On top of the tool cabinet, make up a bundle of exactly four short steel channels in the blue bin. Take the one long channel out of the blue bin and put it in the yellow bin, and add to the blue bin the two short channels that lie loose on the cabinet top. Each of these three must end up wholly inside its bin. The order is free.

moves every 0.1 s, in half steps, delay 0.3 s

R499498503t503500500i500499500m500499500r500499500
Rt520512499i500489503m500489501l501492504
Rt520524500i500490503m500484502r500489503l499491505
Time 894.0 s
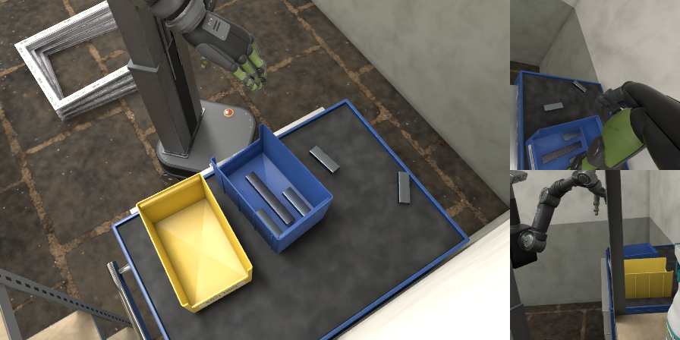C563 R493637372500600500597500476083t516498613i525600610m507602614r489602610l471598591e478620444

Rt519531499m501484501r500484503l495491505
Rt514525498i500496501m500485500r498484503l497486505
Rt509518498m500486499r496484502l497486504
Rm500487499r497484500l498486503
Rm500488499r499484499l500486502
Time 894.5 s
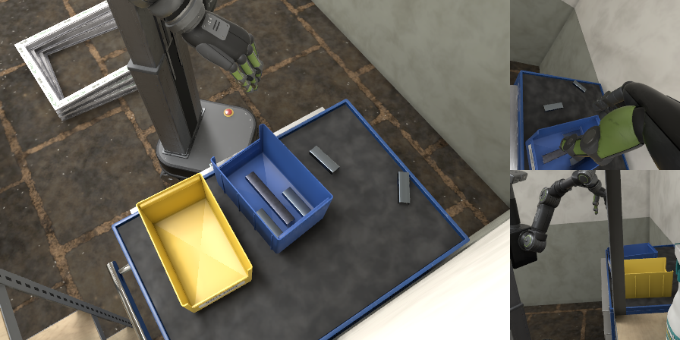C563 R493637372500600500597500476046t539525613i525590613m507584616r488587613l467587596e478620444

Rm500491499r501484498l502487500
Rt500501500r501484497l504487499
Rr501485496l504488498
Rr501485494l504488497
Rr502486493l504488496
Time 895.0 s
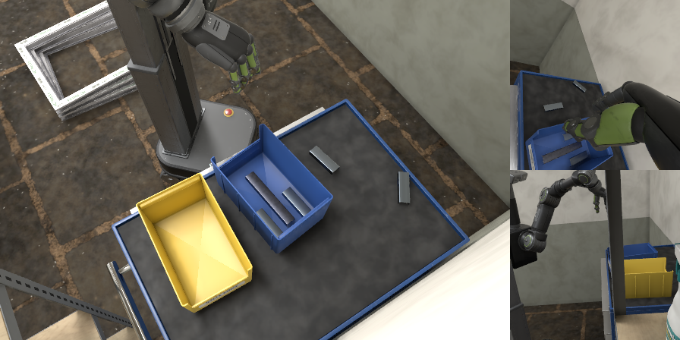C563 R493637372500600500597500476027t544535612i525589613m507568614r486564612l468564599e478620444

Rr502487492l504489495
Rr501490493l504489494
Rr501493494l504491494
R501498506r500495495l503493495
Rr500497495l503496496
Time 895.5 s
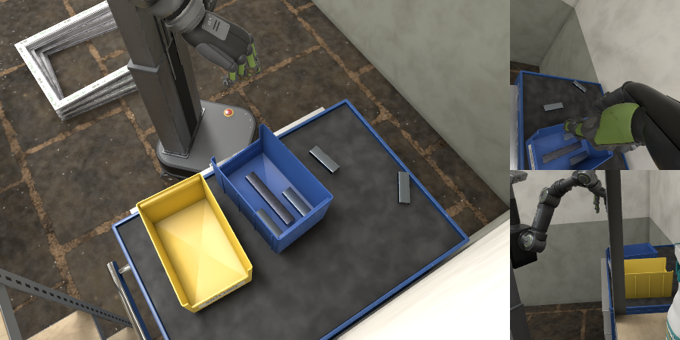C563 R493637372500600500597500476027t544535612i525589613m507567614r488542602l474547593e478620444

Rr500497496l501497497
Rr500498496l501498497
Rr500498496l500499497
R502504499500504500500r500499498l500499499
R507522487500514500500r500499498l501499498
R513542477500526500500r500499498l501499498
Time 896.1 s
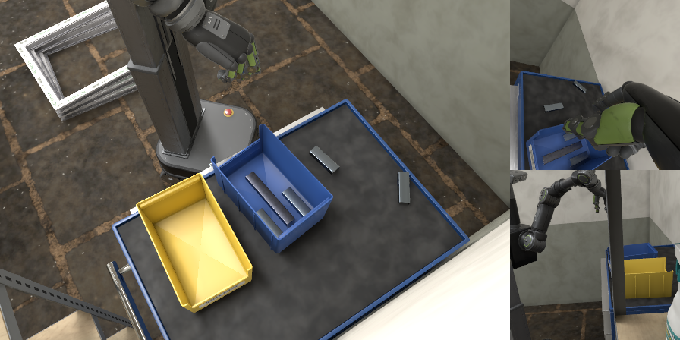C563 R493637372500600500597500476027t544535612i525589613m507567614r488536594l477538586e478620445

R515550474500534500500
R515548476498538501500r500500498l501499498
R513542477498538501500r500500498l501499498
R511540478498538501500
R509540479498538501500r500500498l501500498
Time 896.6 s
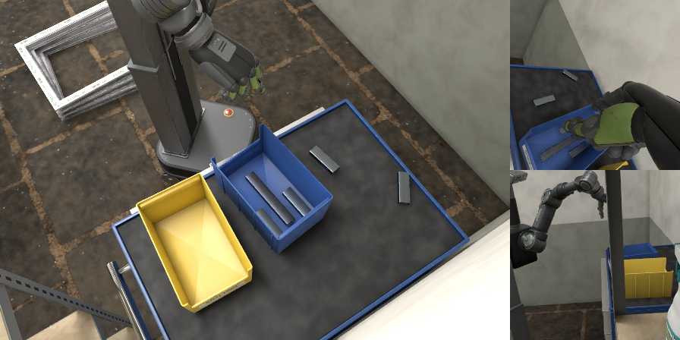C563 R496647367500600500589500454026t544535612i525589613m507567614r489535591l477537584e485624447

R510538481497538499500r500500498l501500498
R510536481499538498500r500500498
R510536481500538500500r500499497l501499498
R510536481498538501500l501499498
R511538483498538501500r500499497l501499498
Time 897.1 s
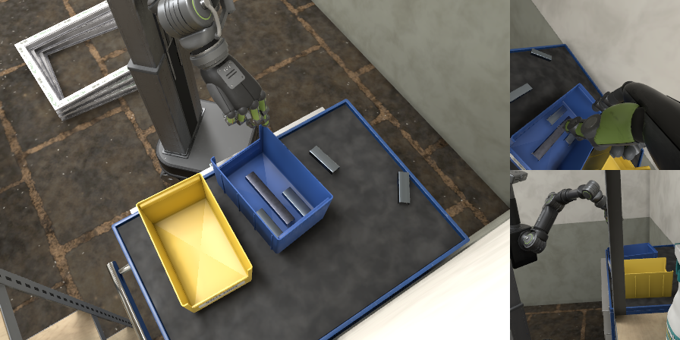C563 R499658360500600500567499426027t544535612i525589613m507567614r489534587l477537581e494631450

R509538484500536500500l501500498
R508538485500536500500r500500498l501500498
R508540485498538501500r500500498l501500498
R509544486498538501500r500500498l501500498
R507546487500538500500r500500498l501500498
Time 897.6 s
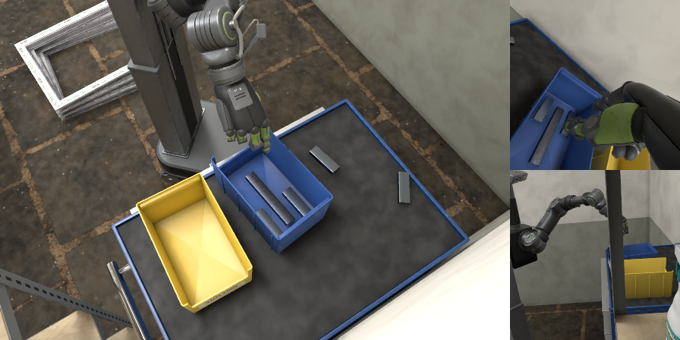C563 R501669355500600500539500408027t544535612i525589613m507567614r489534584l477535578e502640451

R507550487500538500500r500500498l501500498
R506554490498536501500r500500498l501500498
R505558493498532501500r500500498l501500498
R503554496500522500500r500500498l501500498
R500544500500510500500r500500498l501500498
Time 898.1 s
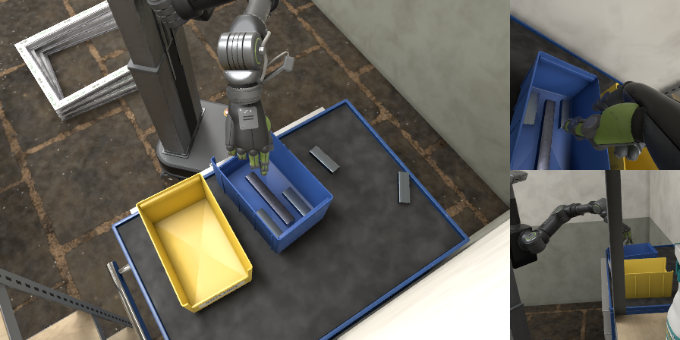C563 R503682351499600500505500400027t544535612i525589613m507567614r489534581l477535575e508652452

R498524501r500500498l501500498
Rl501500498
Rr500501498l500500498
Rl500500498
R499504503r500501498l500500498
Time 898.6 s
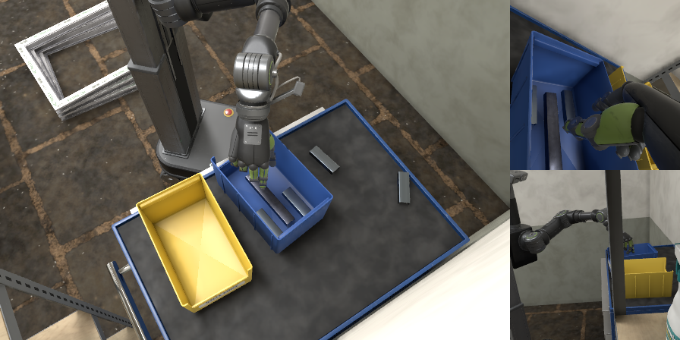C563 R503692350499600500494500400027t544535612i525589613m507567614r489534578l477535572e510658452

R497524504r500500498l501500498
R497548504r500500498l501500498
R497564504r500500498l500500498
R495570503r500501498
R496566502r500501498l500501498
R497556504r500501498
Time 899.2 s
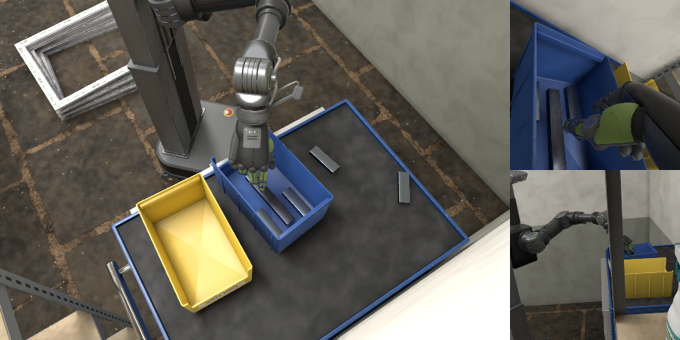C563 R503699350499600500494500400027t544535612i525589613m507567614r489534575l477535569e511661453

R497546504r500501498l500501498
R499538503r499501498l500500498
R499530503r499501498l500500498
R499520503r500501498l500501498
R499508503r500501497
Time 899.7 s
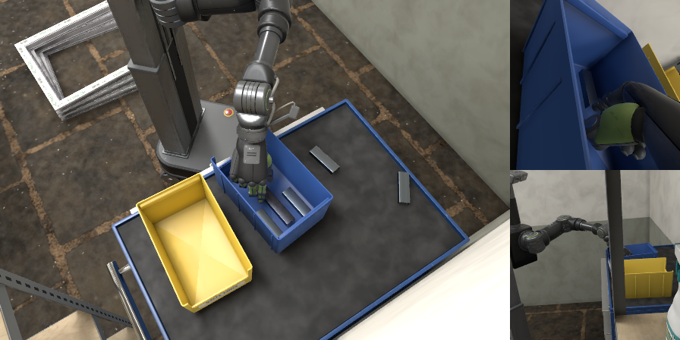C563 R503714350499600500494500400027t544535612i525589613m507567614r489536572l477536566e512666453

Rl500501498
Rr500501498l500501498
Rm499500501r500501498
Rt499509499i500494501m499500500r500501498
Rt498513497m500496500r500501498l500500499
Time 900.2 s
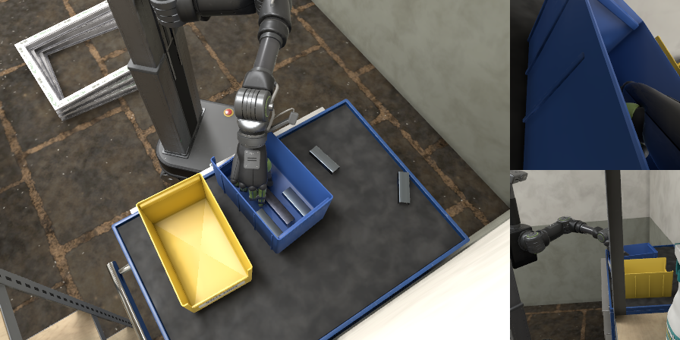C563 R503718350499600500494499400026t544535612i525589613m507567614r489538567l476537562e512667453

Rt498514497i500494501m501495500
Rt498515495i500494501
Rt498516494i500494501
Rt498517492i500494500
Rt497517492
Rt496517492
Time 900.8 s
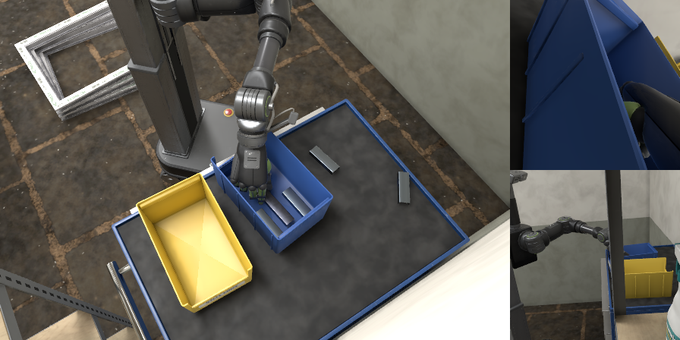C563 R503718350499600499494499400009t543548609i525583614m507563615r489539566l476537561e512667453

Rt494516492i501496500
Rt493516492m500498499
hold
hold
R500484500
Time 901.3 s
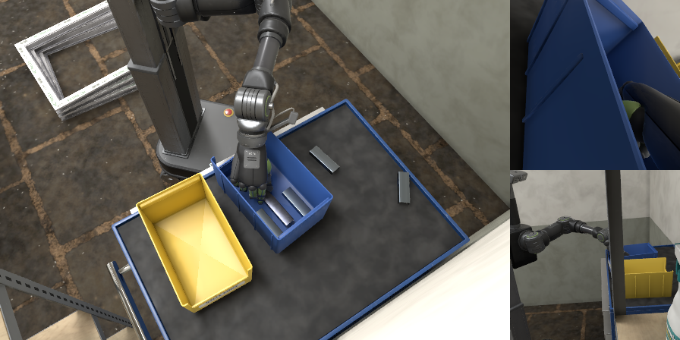C563 R503718350499600499494499400005t544551608i524583613m507564615r489539566l476537561e512667453

R500462500
R499436503
R497418504
R496404500t499503499i501495500
R490394494500502500500t503494503
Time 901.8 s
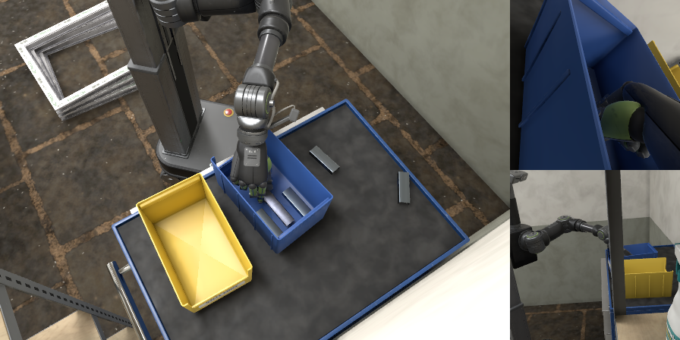C563 R503711350499600500495499400001t542555606i524580614m507565615r489539566l476537561e512664453

R476398481499504498500
R459408465496508497500
R441432450496510497500
R430456438496510497500
R422476431496510497500
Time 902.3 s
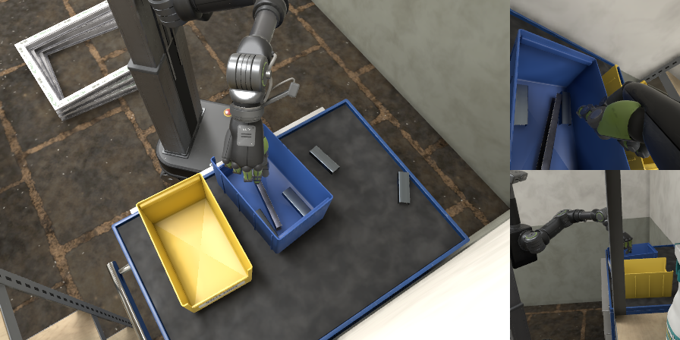C563 R498686346500600498491498400000t542558605i525572614m507562614r489539566l476537561e508654448

R419492430495510498500
R423504432495510498500
R428514439495510498500
R441528450496508497500
R456538460496506497500
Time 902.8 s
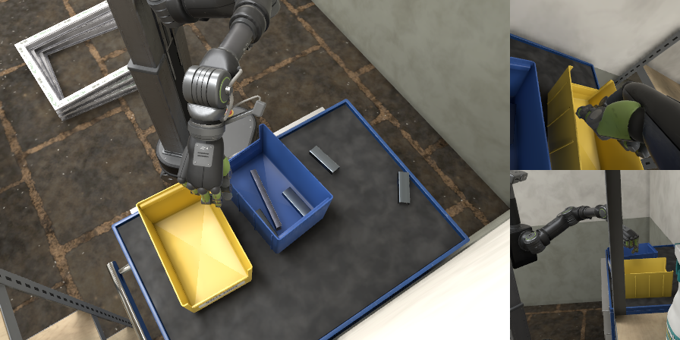C563 R478680328501600496482496402000t542557605i525572614m507562614r489539566l476537561e500650429

R473544476
R488542490
R495526498
R499508503
R499498503498500501500
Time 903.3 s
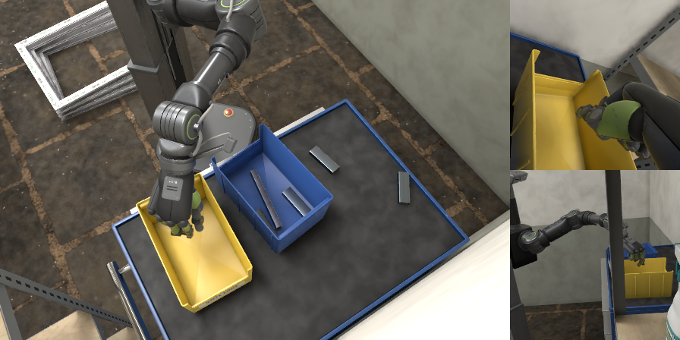C563 R468690318503600494478495403000t542557605i525572614m507562614r489539566l476537561e495653419

R499498503
hold
Rt494488507i500501500m499504500
Rt494492503
Rt493494502m499504500
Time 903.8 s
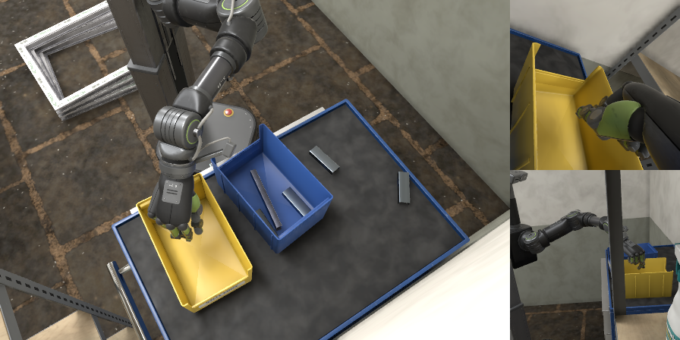C563 R467692318502600493478494403000t542557605i525572614m507562614r489539566l476537561e495653419

Rt493497500m500504499
Rt492492502m500505500
Rt492489503m500505500
Rt491489503m500506501
Rt491489502
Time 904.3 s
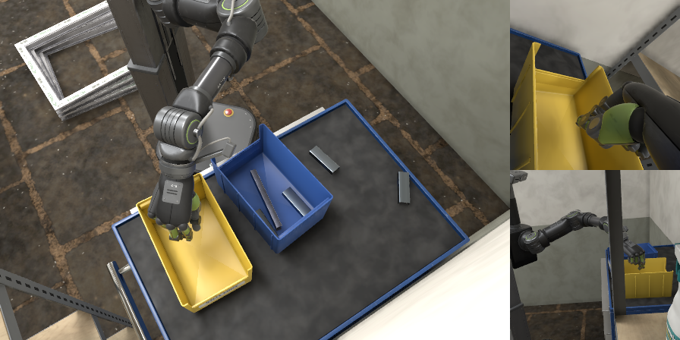C563 R467692318502600493478494403005t532548610i524571614m506567613r489539566l476537561e495653420

Rt490488501
Rt492490501
hold
hold
hold
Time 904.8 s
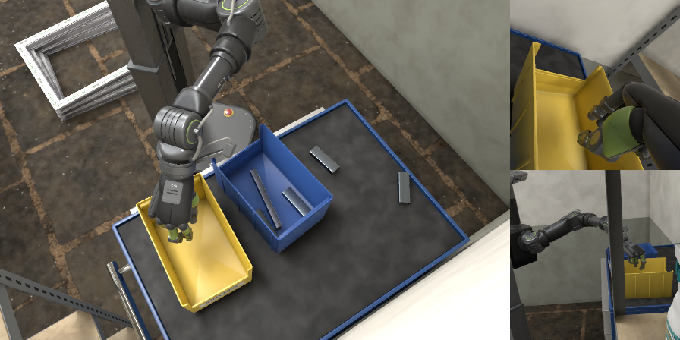C563 R467692318502600493478494403025t519531613i524571614m506573614r489539566l476537561e495653420

R510478510500496500500
R521462518499490503500
R527462522498478505500
R529476521498468505500e496470518
R527486520498462505500
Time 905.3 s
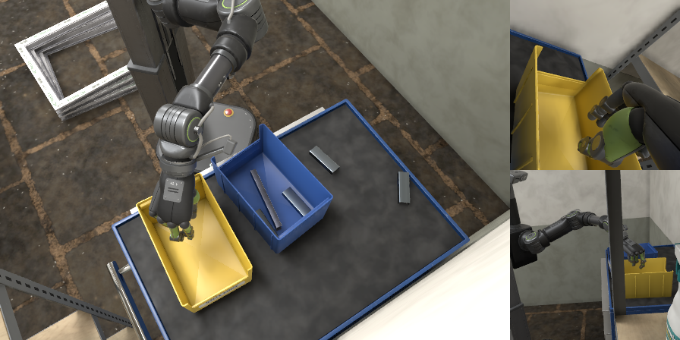C563 R469688319502600493481494402028t516528613i524572614m506573614r489539566l476537561e496652421

R524492519499462507500
R524492519499462507500
R524494519498462505500
R523494517498462505500
R522496515499462507500
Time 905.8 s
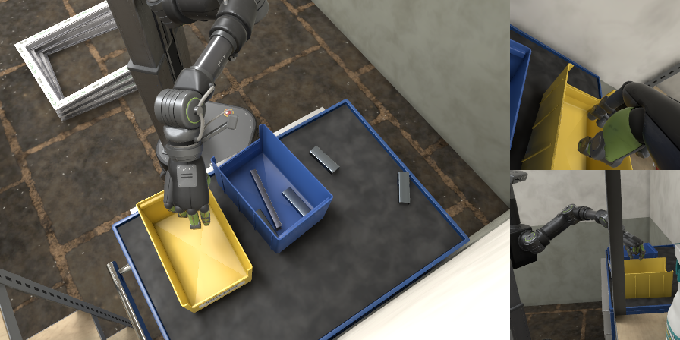C563 R476684324498600492514492401028t516528613i524572614m506573614r489539566l476537561e495645426

R520496516499462507500
R520496516498462505500
R520496516498462505500
R520498516499462507500
R520498516499462507500
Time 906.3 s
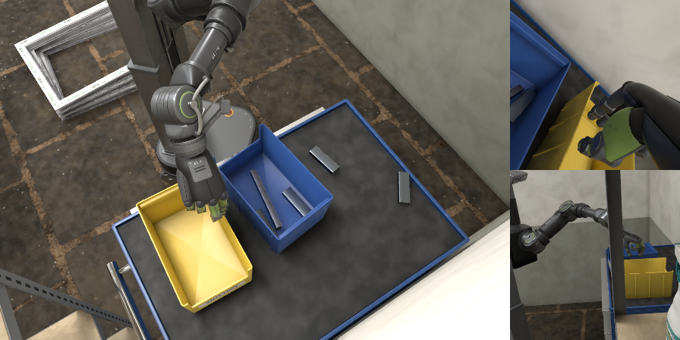C563 R482683328495599489547493412028t516528613i524572614m506573614r489539566l476537561e492640427

R519498515497462506500
R517500516498462505500
R517500516499462507500
R517498516499464507500
R519498515498464505500
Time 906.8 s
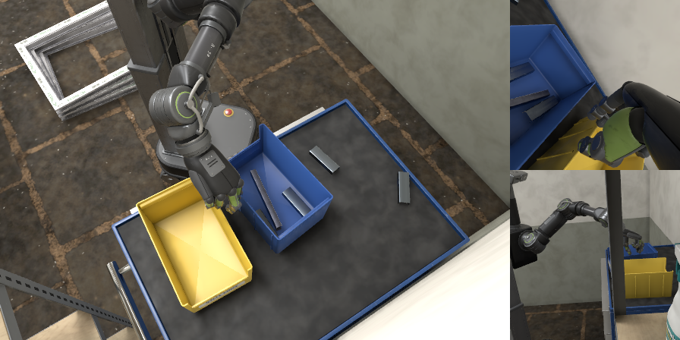C563 R488683331493599486575496434028t516528613i524572614m506573614r489539566l476537561e489637426

R520498516498462505500
R520500516499462507500
R518500517499462507500
R519500515498462505500
R520500516498462505500
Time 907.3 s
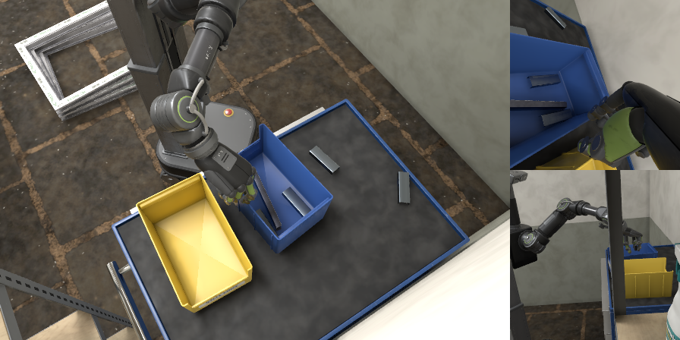C563 R493684335492598482593501464028t516528613i524572614m506573614r489539566l476537561e486636424

R520502516499462507500
R521502518498464508500
R521504518497464506500
R524504519498462505500
R524506519499462507500
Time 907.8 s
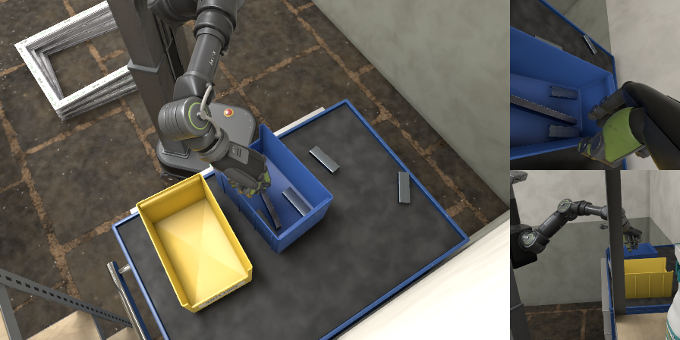C563 R498684338493597478600507498028t516528613i524572614m506573614r489539566l476537561e485637421

R524512519499462507500
R524516519498464505500
R521526518500474504500
R517530514499486503500
R509520509
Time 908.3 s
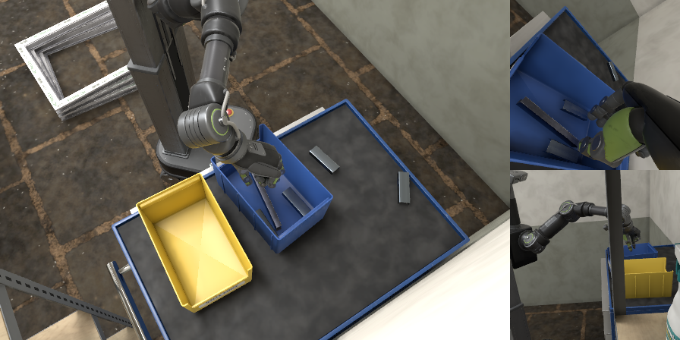C563 R505687343495597474594513532028t516528613i524572614m506573614r489539566l476537561e485640419

R503506505
hold
hold
hold
hold
